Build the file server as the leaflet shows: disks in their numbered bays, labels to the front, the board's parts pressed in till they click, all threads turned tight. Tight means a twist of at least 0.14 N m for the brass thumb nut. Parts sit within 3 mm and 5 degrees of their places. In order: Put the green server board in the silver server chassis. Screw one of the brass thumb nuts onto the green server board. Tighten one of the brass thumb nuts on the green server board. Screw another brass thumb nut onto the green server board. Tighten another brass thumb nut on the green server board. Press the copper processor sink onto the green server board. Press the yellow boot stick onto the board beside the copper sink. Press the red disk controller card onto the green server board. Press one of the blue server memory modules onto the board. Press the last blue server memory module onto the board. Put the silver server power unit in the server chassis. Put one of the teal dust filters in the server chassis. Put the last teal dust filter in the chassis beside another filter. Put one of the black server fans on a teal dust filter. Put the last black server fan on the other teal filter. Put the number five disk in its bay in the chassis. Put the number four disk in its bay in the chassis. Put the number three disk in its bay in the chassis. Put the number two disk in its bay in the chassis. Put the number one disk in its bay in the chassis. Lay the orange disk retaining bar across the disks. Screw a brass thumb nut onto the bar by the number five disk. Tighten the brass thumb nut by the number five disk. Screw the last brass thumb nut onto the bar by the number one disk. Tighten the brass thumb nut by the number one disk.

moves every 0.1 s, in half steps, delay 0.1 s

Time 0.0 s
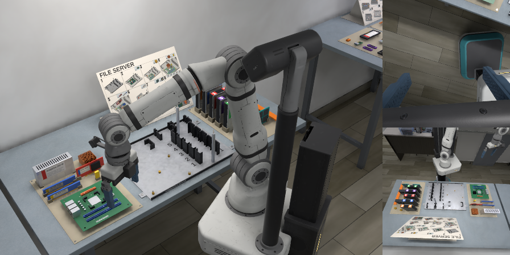C536 R443730486499600500548501587110e526646523

hold
B499500495
B496500481
B493500460
R501500503 B491500440
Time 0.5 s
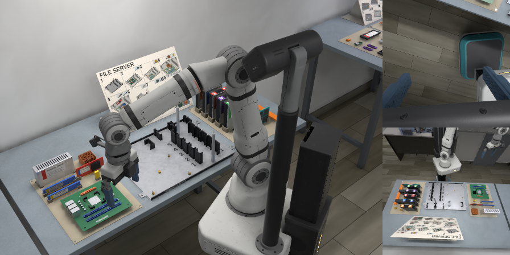C536 R444729488499600500550500587110e526646523

B489501425
B487501417
R500500500 B488501418
B491500427
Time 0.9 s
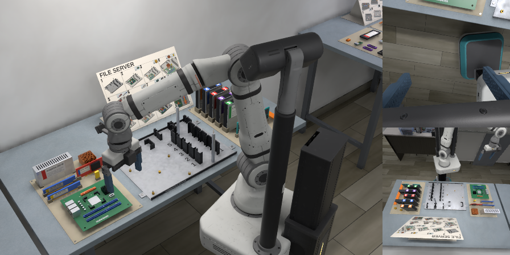C536 R443730502499600500562500578110e530646525

B494500443
R499500497
hold
hold
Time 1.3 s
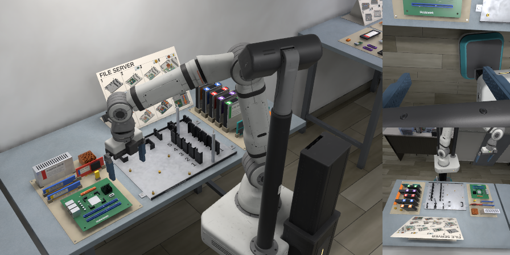C536 R444729513499600500570501572110e533646527

R501500498
R501500496
hold
hold
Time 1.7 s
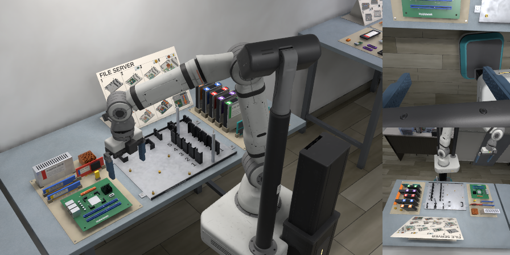C536 R444730514499600500571500571110e533646527

hold
hold
hold
R489516513500502500460 B500500500
R478534529500502500460
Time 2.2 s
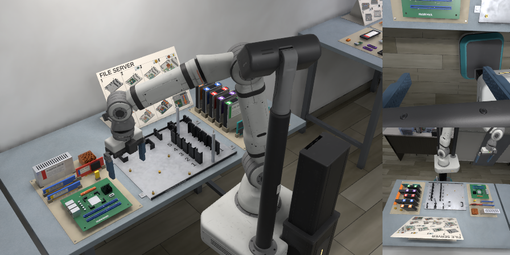C536 R443730514499600500571501571110e533646527

R466552546500504500460
R458562554500504500460
R453570561500506500460
R450572564500506500460
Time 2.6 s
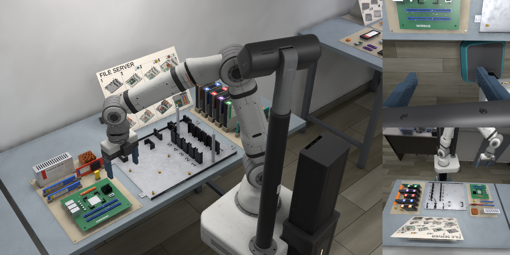C536 R437740523499600500572500569086e524648528

R452572564500504500461
R452574564501504503500
R453574563501506503500
R453572563500506500500
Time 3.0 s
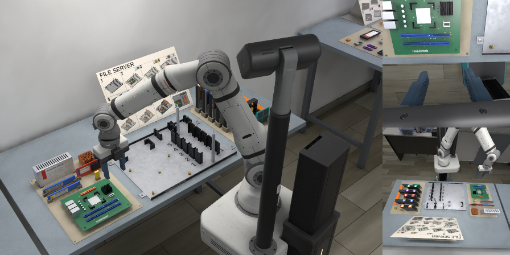C536 R427756537500600500575500566050e509654532

R453572563500506500500
R453570561
R461558550502504501500
R471544539502504501500
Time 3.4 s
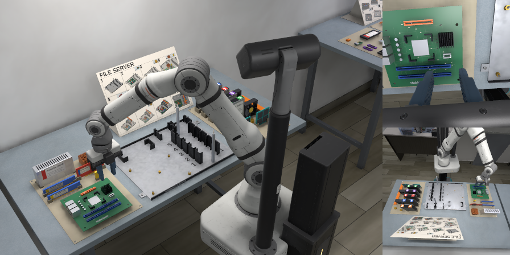C536 R417771551500600500577500563038e495663539

R482528524
R489514513
R496504507
R499502502
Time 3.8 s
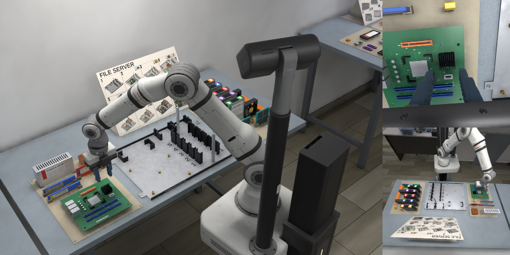C536 R412778557500600500578500562038e488668542

hold
hold
hold
hold
R503520499
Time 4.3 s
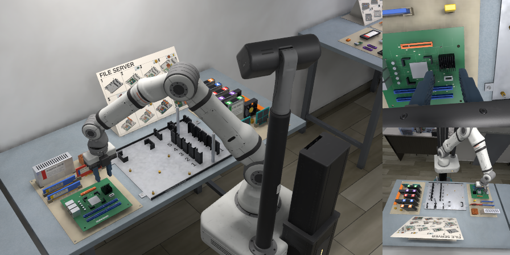C536 R412779557500600500578500562038e488668542

R503542499
R503554499
R502556501
R502550501
